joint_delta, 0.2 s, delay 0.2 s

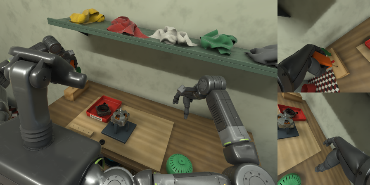R joints 119 69 -84 98 103 -77 -3, 498 -321 255, 0 0 -100, 82 57 0, 91, tips 15 -6 124, 23 100 126, 6 100 125, -10 41 66, -22 39 60. L joints 100 61 -68 88 69 -80 27, 594 392 214, 2 5 -100, -100 -6 -3, 35, tips 3 -23 123, 22 -73 125, 5 -74 126, -13 -74 122, -28 -72 109. Torso joints 201. Base. Camera -126 -300 711, 79 24 -56, 36 -93 11

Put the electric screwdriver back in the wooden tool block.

R500501500501500500500501t500500500i500499500m500500500r500500500l500500500 L443520492529481551522485t508461485i499517496m500515495r500506499l500500500 B500500500
